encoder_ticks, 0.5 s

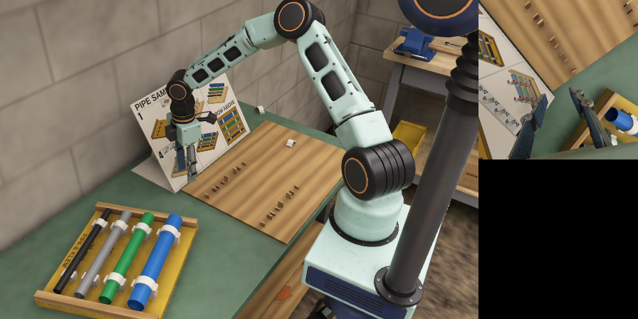R joints 35 53 39 92 -41 50 -44, 569 -85 99, 1 0 -100, -90 44 -1, 53. Torso joints 432. Base. Camera -70 749 943, 38 -69 -61, -87 -50 2
2450,2652,2493,3089,1580,2619,1547,53,432,0,0,2048

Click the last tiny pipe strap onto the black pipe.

2588,2618,2456,3133,1616,2585,1607,53,432,0,0,2048
